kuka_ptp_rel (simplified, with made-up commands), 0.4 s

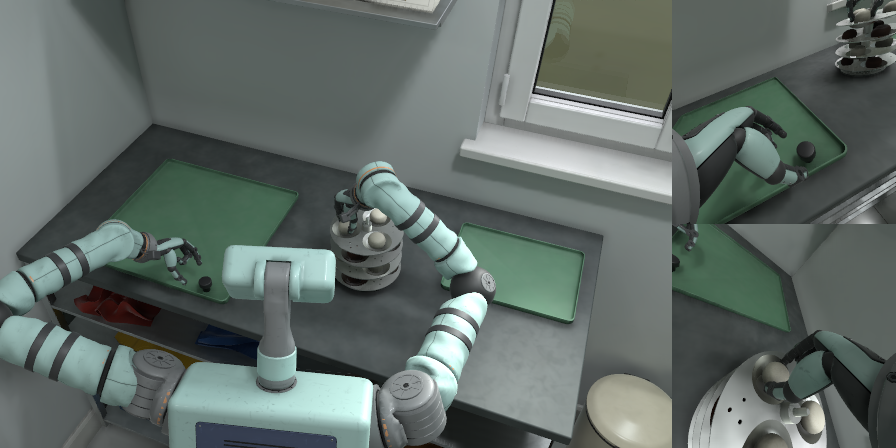R joints 102 48 -30 100 116 -122 71, 590 -69 154, 0 0 -100, 79 61 0, 16, tips 14 20 104, 13 60 105, 6 38 55. L joints 83 119 -55 126 140 -46 30, 491 269 67, -12 -46 -88, -97 26 0, 33, tips 13 -8 104, 13 -70 105, 5 -36 62. Torso joints 65. Base. Camera -476 -177 1155, 73 9 -68, 12 -99 0

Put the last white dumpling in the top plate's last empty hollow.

R: PTP_REL {A1 0.12, A2 0.11, A3 -0.05, A4 0.03, A5 0.15, A6 0.00, A7 0.06}
R: GRIP(19.4)
R: SET_thumb({thumb_x -0.4, thumb_y -7.0, thumb_z 1.1})
R: SET_index({index_x -0.3, index_y 6.5, index_z 1.1})
L: PTP_REL {A1 -2.54, A2 -4.01, A3 1.06, A4 2.19, A5 -9.68, A6 3.65, A7 6.81}
L: GRIP(21.2)
L: SET_thumb({thumb_x 0.1, thumb_y -6.2, thumb_z 0.0})
L: SET_index({index_x 0.0, index_y 6.9, index_z 0.0})
